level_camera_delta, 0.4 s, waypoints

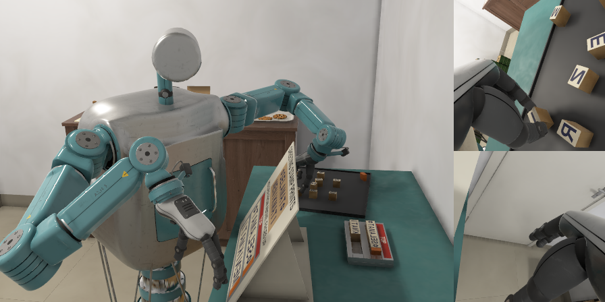R -65 473 732, 0 100 0, 71 0 -71, 96, tips 15 -12 123, 21 106 124, 4 106 125. L 220 612 1401, -16 98 -13, 64 0 -77, 8, tips 15 -30 124, 15 -64 125, 7 -44 65. Base. Camera 650, -1 32 95, 100 3 0

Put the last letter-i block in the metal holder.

R500500500 L503463491500497500492t501486496i502515495m500499498
